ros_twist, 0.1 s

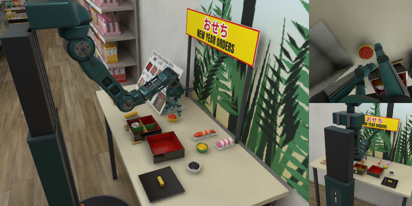R 547 141 71, 0 0 -100, -75 -66 0, 73, tips 0 35 135, 44 25 164, -42 24 164. Base. Camera 88 -1014 810, 25 83 -49, 96 -29 -2

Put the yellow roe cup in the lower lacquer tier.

twist: {linear: {x: -0.003, y: 0.001, z: -0.013}, angular: {x: 0.00, y: 0.00, z: 0.00}}
gripper: {position: 0.074}
thumb: {thumb_x: 0.000, thumb_y: 0.000, thumb_z: 0.000}
index: {index_x: 0.000, index_y: 0.000, index_z: 0.000}
middle: {middle_x: 0.000, middle_y: 0.000, middle_z: 0.000}
cmd_vel: {linear: {x: 0.000, y: 0.000}, angular: {z: 0.00}}
